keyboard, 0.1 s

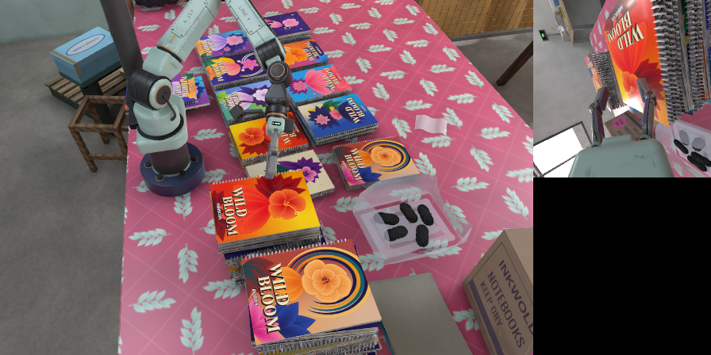R -1 607 538, -10 52 -85, -10 84 53, 46. Camera 847, -1 76 65, 100 2 0

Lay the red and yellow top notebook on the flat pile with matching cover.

> d2 f9
